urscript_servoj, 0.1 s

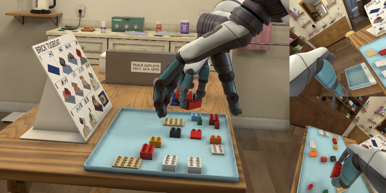R joints 141 43 -105 115 92 -43 10, 681 -2 96, 1 2 -100, 46 89 2, 36, tips 21 19 153, 21 96 155, 9 55 79. L joints 104 98 -50 123 76 -78 46, 582 542 215, 0 0 -100, -94 -33 0, 119, tips 22 14 152, 30 -130 154, 6 -130 154. Torso joints 282. Base. Camera 458 1436 438, 24 -94 -23, -97 -26 4
servoj([2.4695, 0.7579, -1.8411, 2.0103, 1.6003, -0.7541, 0.1802]) # right
rq_move(177) # right
set_thumb([0.021, 0.019, 0.153]) # right
set_index([0.021, 0.096, 0.155]) # right
set_middle([0.009, 0.055, 0.079]) # right
servoj([1.8206, 1.7117, -0.8750, 2.1409, 1.3335, -1.3545, 0.8056]) # left
rq_move(0) # left
set_thumb([0.022, 0.014, 0.152]) # left
set_index([0.030, -0.130, 0.154]) # left
set_middle([0.006, -0.130, 0.154]) # left
set_torso([0.282])
set_base([0.000, 0.000, 0.0000])

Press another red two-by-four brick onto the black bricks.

servoj([2.4951, 0.8462, -1.8613, 2.0329, 1.5406, -0.7837, 0.2788]) # right
rq_move(210) # right
set_thumb([0.023, 0.051, 0.147]) # right
set_index([0.026, 0.065, 0.148]) # right
servoj([1.8218, 1.7103, -0.8725, 2.1405, 1.3336, -1.3591, 0.8048]) # left
set_torso([0.281])
